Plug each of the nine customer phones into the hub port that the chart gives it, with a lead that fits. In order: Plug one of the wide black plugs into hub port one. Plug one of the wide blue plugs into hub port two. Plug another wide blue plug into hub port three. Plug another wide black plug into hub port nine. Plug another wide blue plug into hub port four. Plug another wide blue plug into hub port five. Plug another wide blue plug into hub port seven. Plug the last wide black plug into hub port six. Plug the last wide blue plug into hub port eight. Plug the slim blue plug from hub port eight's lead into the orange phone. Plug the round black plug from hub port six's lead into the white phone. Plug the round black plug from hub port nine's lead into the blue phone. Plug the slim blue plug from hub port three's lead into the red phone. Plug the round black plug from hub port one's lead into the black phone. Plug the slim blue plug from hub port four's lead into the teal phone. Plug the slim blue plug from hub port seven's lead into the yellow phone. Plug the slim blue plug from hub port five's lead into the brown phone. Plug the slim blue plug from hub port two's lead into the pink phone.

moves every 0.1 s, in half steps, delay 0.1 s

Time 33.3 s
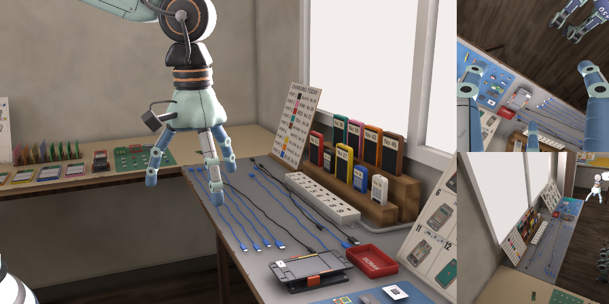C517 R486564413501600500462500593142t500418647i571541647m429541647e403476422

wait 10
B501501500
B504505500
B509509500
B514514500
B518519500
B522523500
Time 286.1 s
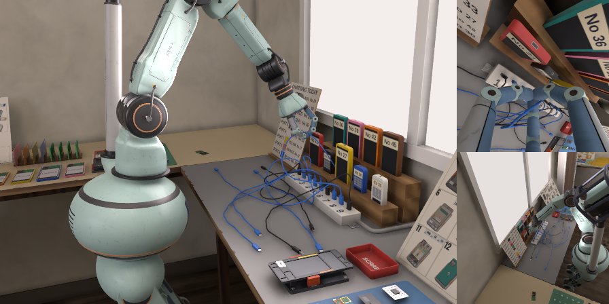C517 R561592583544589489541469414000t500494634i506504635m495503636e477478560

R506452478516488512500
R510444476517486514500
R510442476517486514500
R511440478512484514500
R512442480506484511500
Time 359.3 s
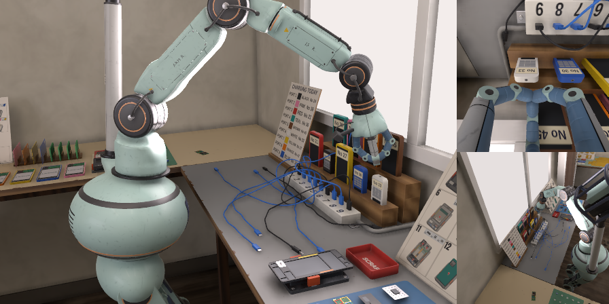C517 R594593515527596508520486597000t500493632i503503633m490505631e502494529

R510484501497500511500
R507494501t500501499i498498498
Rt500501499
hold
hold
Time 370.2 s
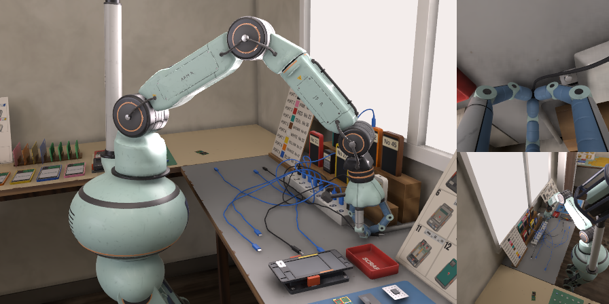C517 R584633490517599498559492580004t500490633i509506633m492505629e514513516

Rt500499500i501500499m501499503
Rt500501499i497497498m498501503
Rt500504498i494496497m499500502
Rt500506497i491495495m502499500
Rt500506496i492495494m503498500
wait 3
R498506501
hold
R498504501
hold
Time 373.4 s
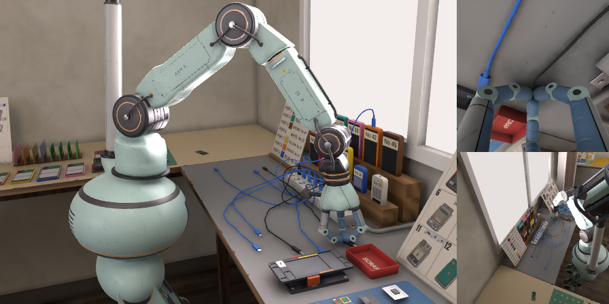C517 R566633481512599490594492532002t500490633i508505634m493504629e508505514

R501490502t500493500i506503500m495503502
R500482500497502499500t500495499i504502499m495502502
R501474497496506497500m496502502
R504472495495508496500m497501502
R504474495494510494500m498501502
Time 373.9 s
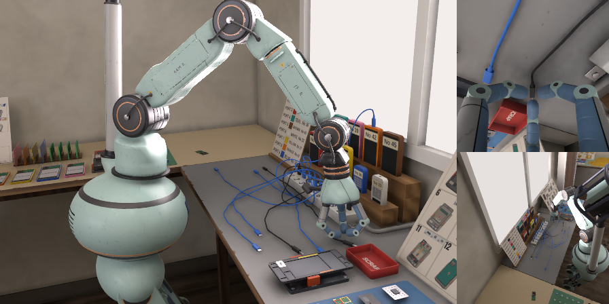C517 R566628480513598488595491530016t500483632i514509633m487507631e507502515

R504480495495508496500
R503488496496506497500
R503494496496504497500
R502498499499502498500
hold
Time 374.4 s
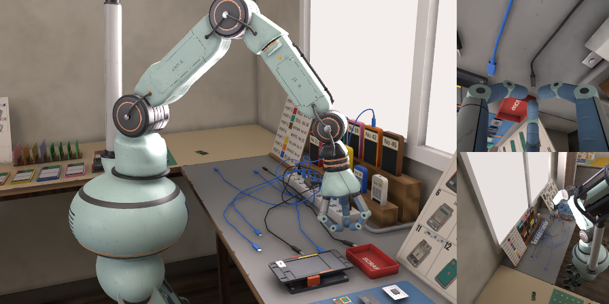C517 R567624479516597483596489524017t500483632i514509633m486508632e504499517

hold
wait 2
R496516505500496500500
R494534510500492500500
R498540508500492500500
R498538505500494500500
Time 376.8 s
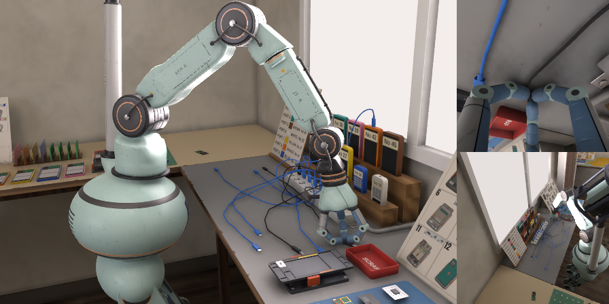C517 R566634481517597484595488530007t500486632i506504632m487507629e508504516

R498502501t500503498i496497497m503499501
R498500501t500504498m503499501
R498494501t500505497i495496496m503499500
R498486501
R499472498t500504498i496496497m501500501
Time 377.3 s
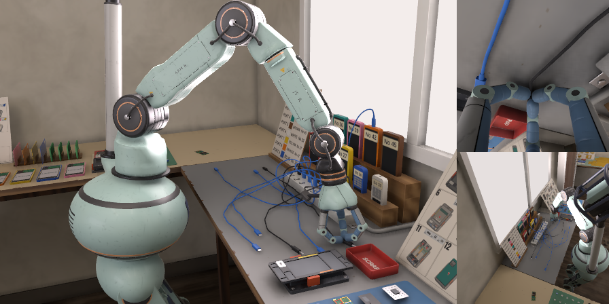C517 R566633481516597484595489530004t500487632i505505632m491505629e508504516

R499460498
R500456500
R500462500i495495496m501499500
R500478500
hold
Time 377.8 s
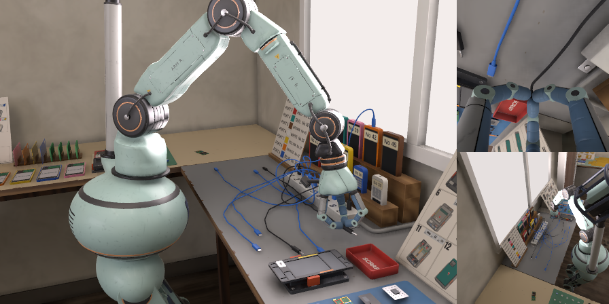C517 R566623481517597484595489530004t500488632i505505633m491505630e504498517

R502500499
hold
R500500500
hold
R502496499501502502500t500506497i493494494m504498498
R506488494502506504500i492494493m504498497
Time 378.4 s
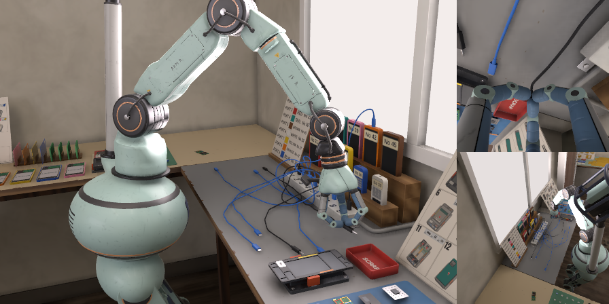C517 R566623481516597485595489529003t500488632i505505633m491505630e503498518

R509476488505510504500t500507496i492493493
R516462483507516505500m504497497
R521450480509516509500
R523444483510506510500i491493493
R524442489511494512500t500507496i491492492m505498497
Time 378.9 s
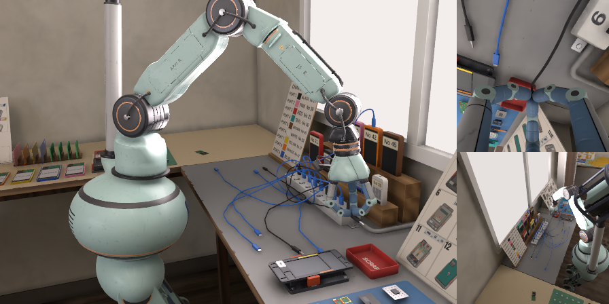C517 R570613477509599489598493518002t500489632i505505633m492504630e503498516

R520446499513484511500t500508495i489492490m506498496
R516454509511476512500i488491490m507497496
R513464520508470511500t500509494i487491489m508496495
R512470527508468511500
R510474531508468511500t500508495i489491490m506497496
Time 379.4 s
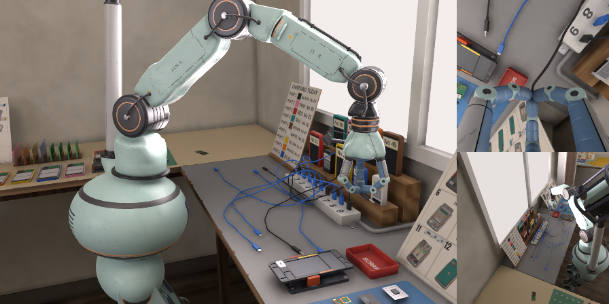C517 R574600480499600499593501538001t500490632i505505634m492503629e504500515

R508476532508468511500t500506496i490492492m504500498
R508478532507468510500
R509482534506468511500
R507486535506466511500
R508492536503466510500
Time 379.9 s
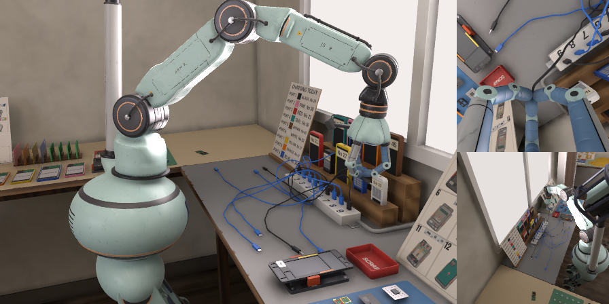C517 R576594489488599504576507565001t500490632i505506634m492502629e507502517

R507498537502468508500
R506502540501466506500
R506504540501466506500
R506504540500466509500
R506506540500466509500
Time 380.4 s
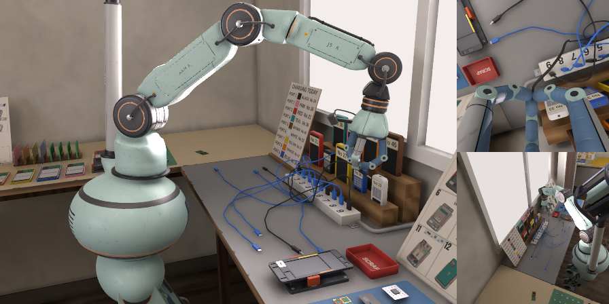C517 R578593500480598500550511586001t500490632i505506634m492502629e511505523

R507504537501468506500
R506504536500470504500
R503504530500474504500
R502502521500482504500
R501500511501490502500
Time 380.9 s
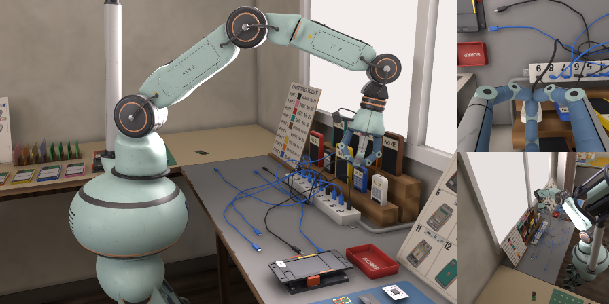C517 R579595509476597493524513596001t500490632i505506634m492502629e513506529

hold
R500500500
hold
hold
R505508502i491492492m504500498
R511518503498500501500t500505497i492492493m503500499
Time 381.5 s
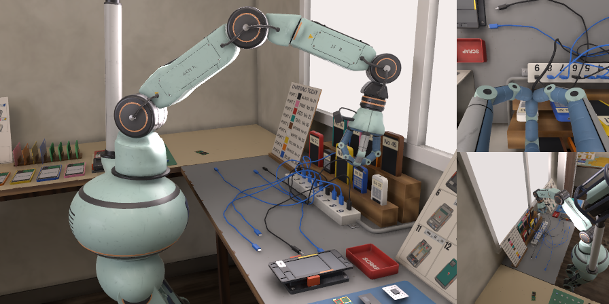C517 R579595510475597493521512597001t500490632i505506634m492502629e513507530

R516530505499500503500i492493493
R522534506m503501499
R522524506500500496500
R522508506503500489500i493493494
R520492507505500484500t500504497
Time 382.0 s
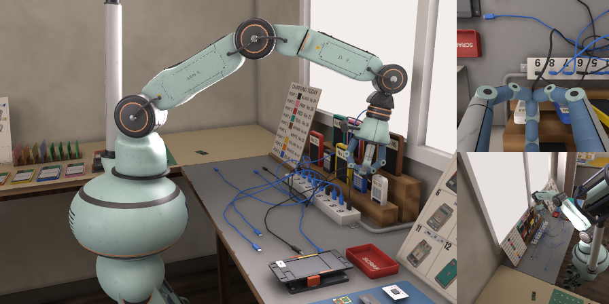C517 R584601511475597492521513597001t500490633i505506634m492502630e518513530

R519486506506500478500
R519484506506500474500
R519486506508500473500m502501499
R519490506511500469500t500503498i495494495m501502500
R519494506511498465500
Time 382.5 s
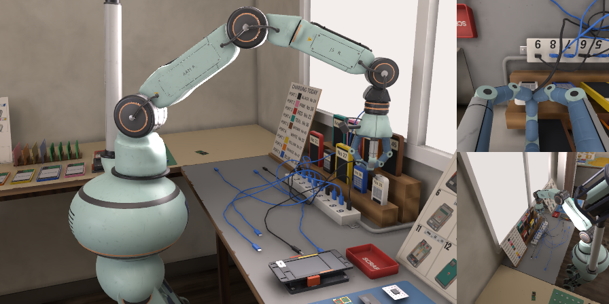C517 R590598513495600499523503597001t500490633i505506635m492503630e513506530

R516496505510498467500m501501500
R516496505509500470500i495493495
R516498505509500470500
R514498504507500476500
R506498503506500486500
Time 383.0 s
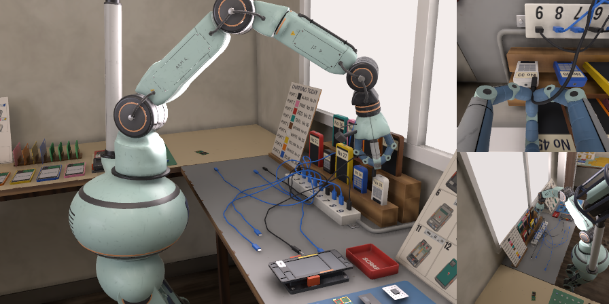C517 R596597515525597508520487597001t500490633i504505634m491503631e505496529

R500498500
R492492498498500501500
R486484496497500506500
R489472497497500511500
R499466498496500514500
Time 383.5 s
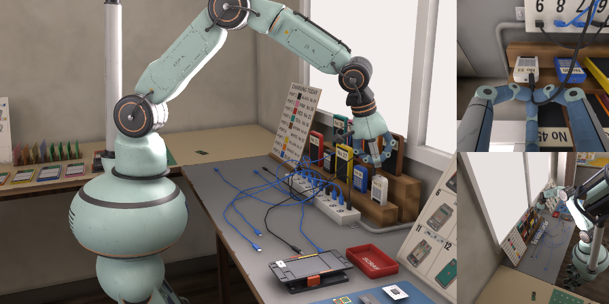C517 R595595515529595509520485597001t500490633i504504633m491503631e502494529

R505474502496500514500
R508486502497500511500
R507494501
R503498501
hold
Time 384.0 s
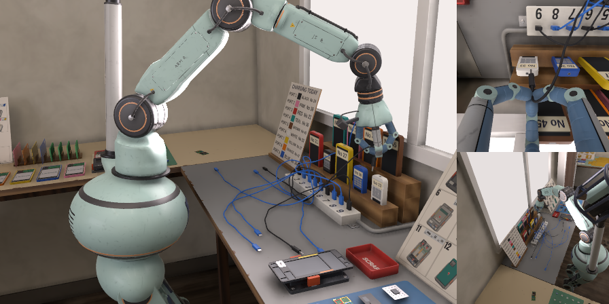C517 R596589515520598506521490597001t500490633i504504633m491503631e504495530

hold
R506504503503500494500
R512506505504500486500
R512504505505500484500
R510504506505500484500
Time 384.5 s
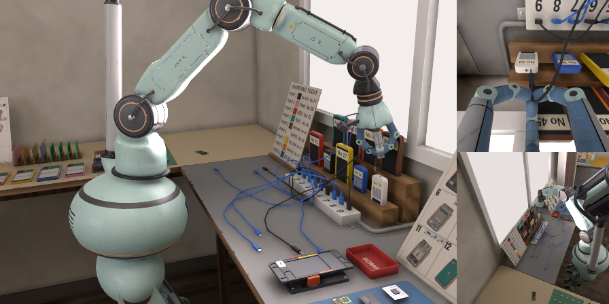C517 R597590516526596508520486597001t500490633i504504633m491503631e504495530

R506502503503500489500
hold
hold
R502502495
R504502491
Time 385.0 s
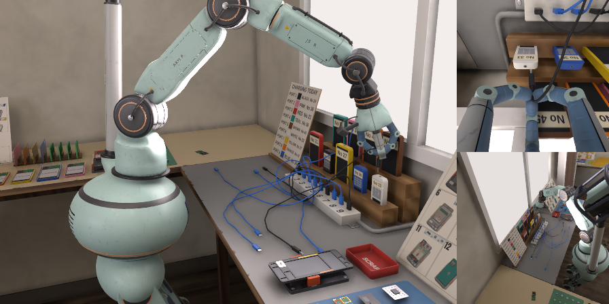C517 R599590516532594510519483597001t500490633i504504633m491503631e502494529

R505504488
R505504488
R502504492
R501504497
R500506500
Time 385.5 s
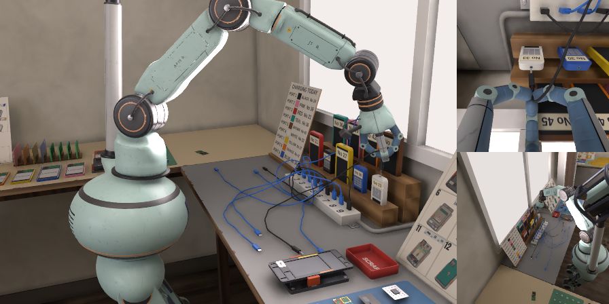C517 R600592514532594510519483597001t500490633i504504633m491503631e503495528

R501508502
R500508500
R500506500
R497504499
R496504497
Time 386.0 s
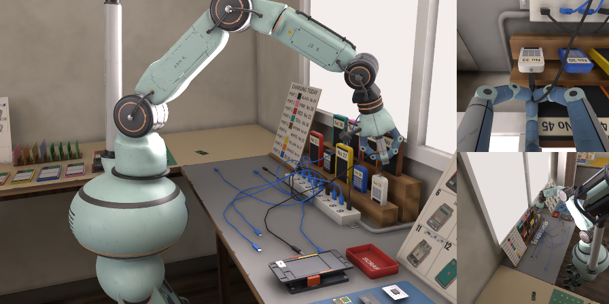C517 R600593514532594510519483597001t500490632i504504633m491503631e504496528

R497504495
R497504495
R498506496i495495496
R500506500t500504498m503500499
hold
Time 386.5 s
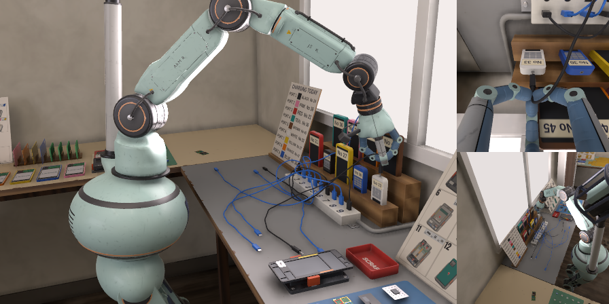C517 R599594513533594510519483597001t500491632i504504633m491504631e504495528

R500506500500500500500
hold
R500504500
hold
R501510502
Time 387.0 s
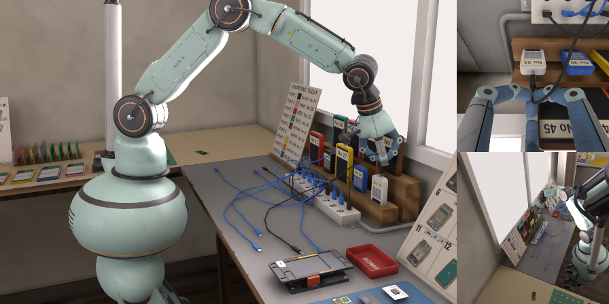C517 R599594513533594510520483597001t500491632i504505633m491504631e504496528

R501514502
hold
hold
R498500501
R498494501t500500499i499497497m501501499
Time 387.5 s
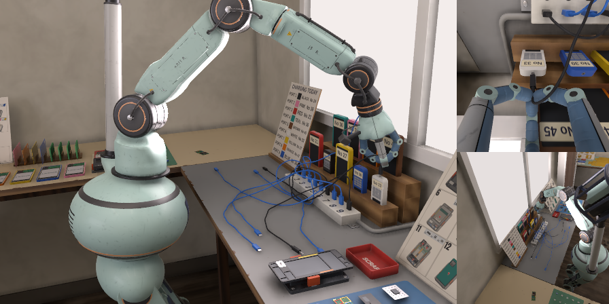C517 R599595513533594510520483597000t500491632i503505633m491504631e504496527

R500494500t500496500i506500499m498503500
Rt500493500i510503499m495504501
R496498497t500493501i510504500m495504502
R492500498t500504501i497498501m503499502
Rt500505501i497498501m504498501
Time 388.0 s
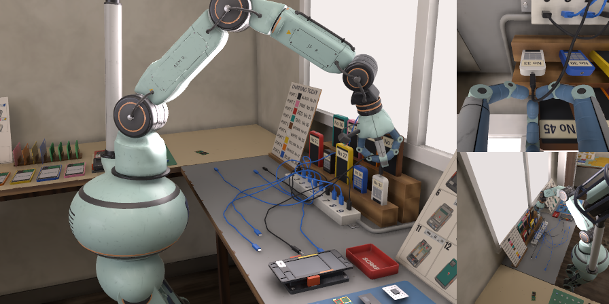C517 R599594513533594510520483597014t500484633i512507632m487507632e504495527

Rt500506500i496497500m505497500
Rt500506499i495497499m505497499
Rt500506499m505497499
Rt500501499i500500499m505497499
Rm505497500
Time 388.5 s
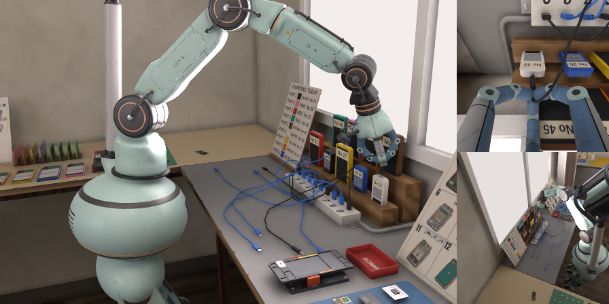C517 R598594513533594510520483597001t500492634i508505634m493504633e503495527

Rm505497499
Rt500503498i497499498m502499498
Rt500505497i494497497m503498496
Ri495497497
Rt500504498m503498497
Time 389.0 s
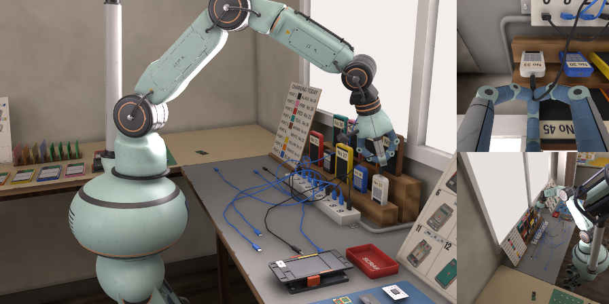C517 R598594513533594510520483597000t500491633i508505633m495503633e503495528

hold
Ri495497497
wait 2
R500506500
R503512501m504497497
R503516501t500504497i494496496m504497496
R501518502t500505497m505496496
R501522502i493495496
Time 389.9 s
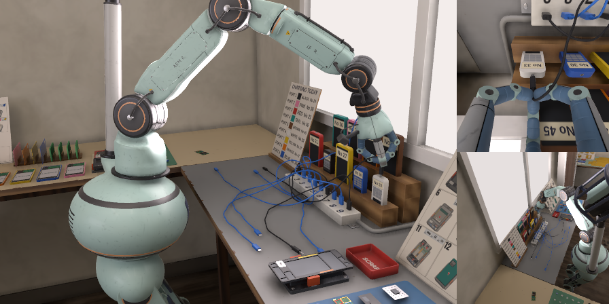C517 R598595513533594510519483597000t500492633i508506632m495504633e504495527

R503524501t500506496i493494495m507495495
R503528501i492494495m508495495
R503530501
Rt500506497
hold
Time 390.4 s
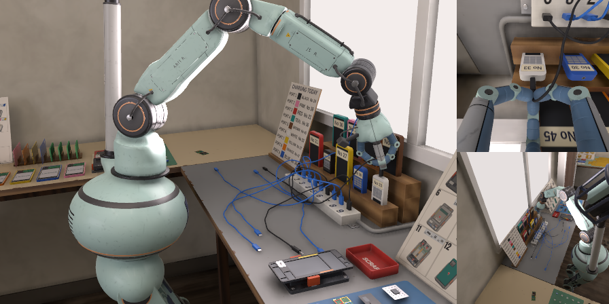C517 R598597512533594510519483597001t500492632i508506632m494504631e504496527

R504522503
hold
R504520503
R504508503
R504498503m508495496
R504498503t500503498i496497497m504497497
Rt500497499i502501498m497502499
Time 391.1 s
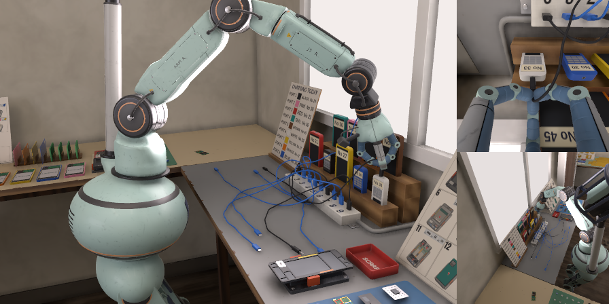C517 R598596513532594510520483597000t500492633i508505633m494503632e504496527

Rt500493500i506503500m492505500
Rt500492500i507504500m491505501
hold
Rt500498500m497501501
hold
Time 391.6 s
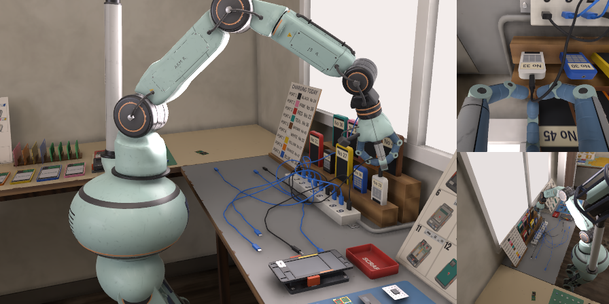C517 R599596513533594510519483597016t500484632i514508632m486508632e504496527

hold
hold
R499484498
R495466498
R481452494
R465444489
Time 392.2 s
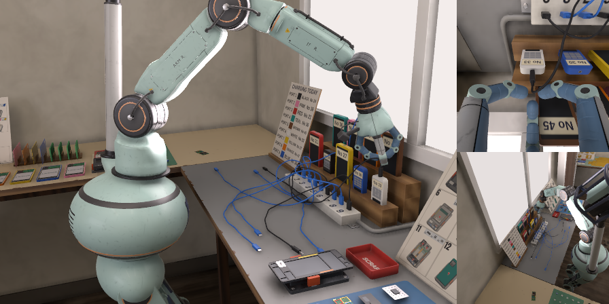C517 R598591513533594510520483597018t500483633i515509632m485508633e503494528

R441448484
R422462478
R409472474
R405478472
R406482473
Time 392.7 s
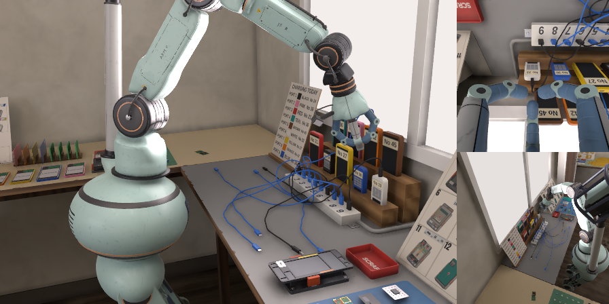C517 R578580507533594510519483597018t500483633i515509632m485508633e488482529

R414484476
R438488481
R459492488
R481498494
hold
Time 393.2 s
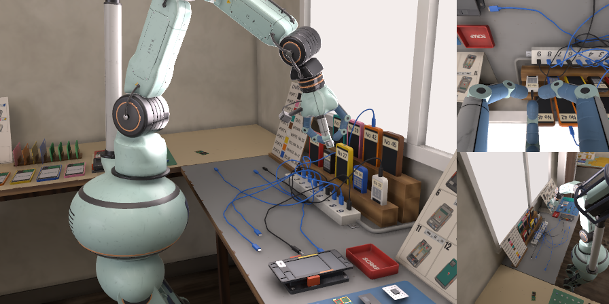C517 R561576501533594510520483597018t500483633i515509632m485508633e473474531

R500500500
hold
R500500500
R499510498e500510500
R499526498e501526502
R496540497e499542503
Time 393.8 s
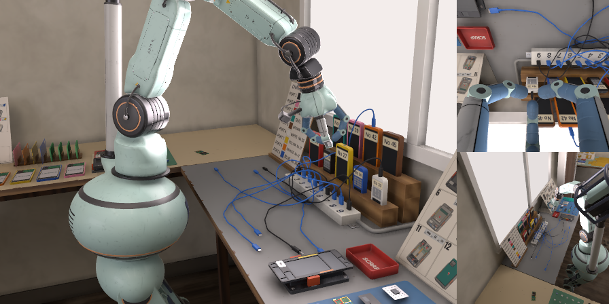C517 R561577501533594510520483597018t500483633i515509632m485508633e473475531

R497546499500500500500e499550503
R500548500e501550502
R503544501e499548503
R503538501e497544504
R501534502e497542504
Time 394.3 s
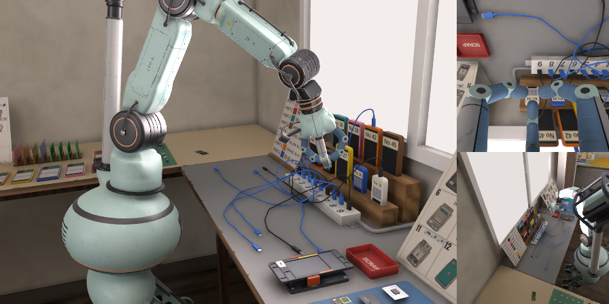C517 R560590501532594509520484597018t500483633i515509632m485508633e474488531

R501538502e499542503
R501538502e499542503
R500538500e499540503
R500540500e501540502
R502536499e501538502
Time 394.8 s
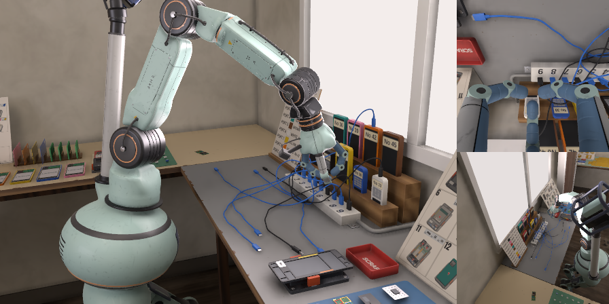C517 R560600501532594509520484597018t500483633i515509632m485508633e473499532

R502528499e497536504
R500514500e495524503
hold
hold
hold
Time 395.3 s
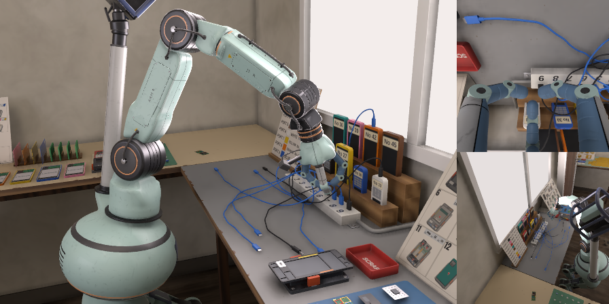C517 R560606501532594510520483597018t500483633i515509632m485508633e473507533

hold
R496502497500506500500
R492500493500512500500
R484500488501520502500
R479500482501528502500
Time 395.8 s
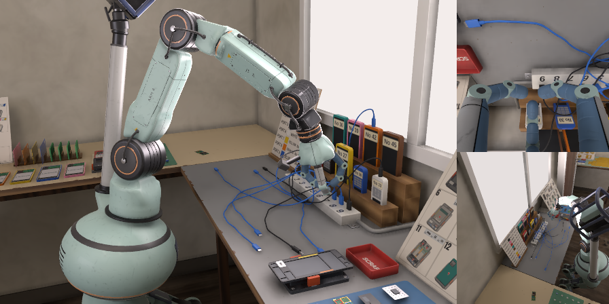C517 R560606501533594508524483596018t500483633i515509632m485508633e472506533

R475500479499532503500
R474502478499534503500
R473502476499536503500
R472500477500536504500
R472500478500536504500
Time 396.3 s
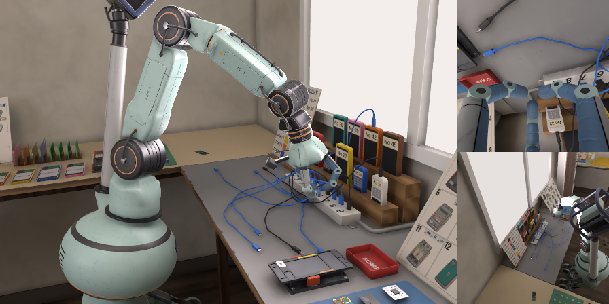C517 R553606494532595499552484584018t500483633i515509632m485508633e468504534

R475504479500536504500
R477508478500536504500
R477512478499536503500
R478518480501536502500
R479522482502536504500
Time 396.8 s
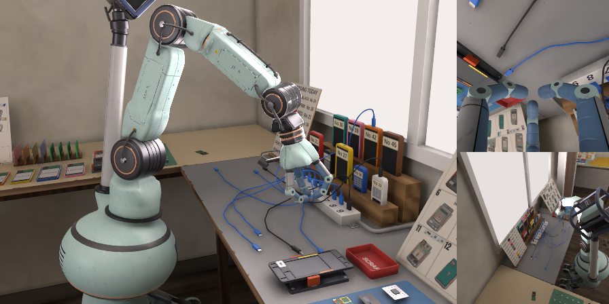C517 R546608488527596489578485561018t500483633i515509632m485508633e466503535

R479522482502536504500
R479522482501536502500
R479522482501536502500
R479522482502536504500
R481522481502536504500
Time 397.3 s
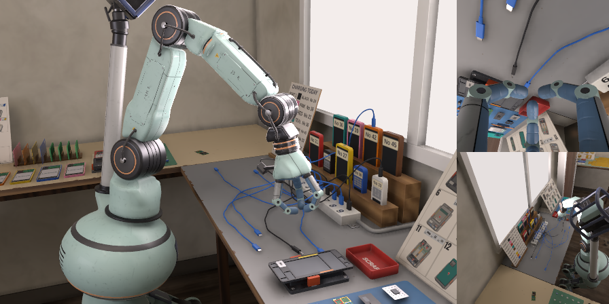C517 R540614483520597483594486531018t500483633i515509632m485508633e468504534

R482524483502534504500
R483528484501530502500
R486532487499524503500
R491532491499516503500
R496526497
